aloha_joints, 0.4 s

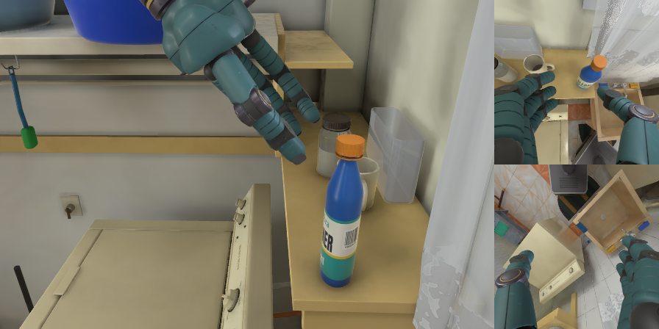R joints -36 36 -5 80 -14 76 -53, 639 105 233, 0 0 -100, 0 100 0, 202, tips 0 -119 232, 37 116 235, 0 116 235, -37 116 235. L joints 47 1 -32 102 45 36 22, 300 921 212, 53 37 -76, 67 -73 11, 97, tips 0 64 231, 37 -61 235, 0 -62 235, -37 -61 234. Torso joints 432. Camera 659 515 425, -67 60 -44, 67 74 -1
[0.829, 0.016, -0.562, 1.781, 0.783, 0.629, 0.383, 0.48, 0.000, 0.064, 0.231, 0.037, -0.061, 0.235, 0.000, -0.062, 0.235, -0.037, -0.061, 0.234, -0.636, 0.630, -0.095, 1.390, -0.246, 1.320, -0.930, 1.00, 0.000, -0.119, 0.232, 0.037, 0.116, 0.235, 0.000, 0.116, 0.235, -0.037, 0.116, 0.235, 0.432]

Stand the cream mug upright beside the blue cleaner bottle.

[0.803, 0.109, -0.589, 1.521, 0.496, 0.730, 0.982, 0.48, 0.000, 0.065, 0.231, 0.037, -0.062, 0.235, 0.000, -0.062, 0.235, -0.037, -0.061, 0.234, -0.637, 0.631, -0.095, 1.390, -0.247, 1.320, -0.929, 1.00, 0.000, -0.119, 0.232, 0.037, 0.116, 0.235, 0.000, 0.116, 0.235, -0.037, 0.116, 0.235, 0.432]
